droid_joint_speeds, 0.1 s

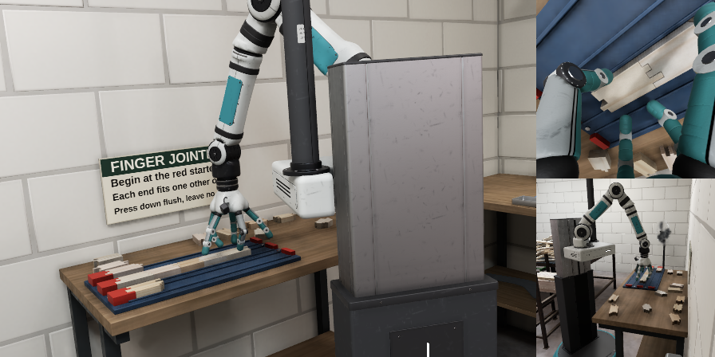R joints -45 36 121 -1 23 21, 371 305 54, 0 -1 -100, 91 41 0, 58, tips 0 -37 147, 101 -33 138, 22 30 147, -21 30 147, -101 -33 139. Torso joints 785. Base. Camera -995 413 439, 98 -16 -15, -17 -98 -7

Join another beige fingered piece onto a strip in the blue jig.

[0.18, -0.08, -0.02, 0.00, 0.08, -0.36, 0.51, 0.000, -0.030, 0.001, 0.013, -0.003, 0.000, 0.014, 0.029, 0.000, -0.025, 0.030, 0.000, -0.013, -0.003, -0.020, 0.000, 0.000, 0.000, 0.00]
